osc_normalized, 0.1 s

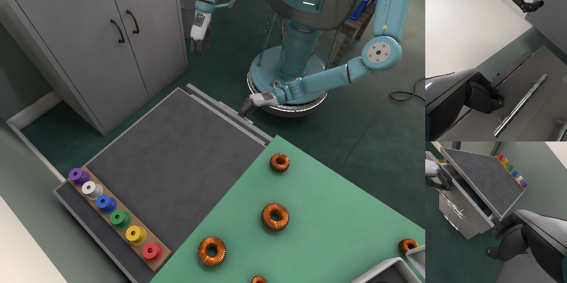R 525 -164 676, -13 -2 -99, 98 14 -14, 28, tips 15 25 124, 21 68 125, 4 68 125. L 603 86 553, 64 -31 -70, -64 30 -71, 0, tips 14 -39 124, 21 -48 125, 4 -46 124. Base. Camera 1110 399 1358, -38 -34 -86, -65 76 -2

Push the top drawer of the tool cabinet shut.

[0.000, 0.000, 0.000, 0.000, 0.000, 0.000, 0.41, 0.000, 0.000, 0.000, 0.000, 0.000, 0.000, 0.000, 0.000, 0.000, 0.063, -0.001, 0.002, 0.000, 0.000, 0.000, 1.00, 0.000, 0.000, 0.000, 0.000, 0.000, 0.000, 0.000, 0.000, 0.000, 0.000, 0.000, 0.000]
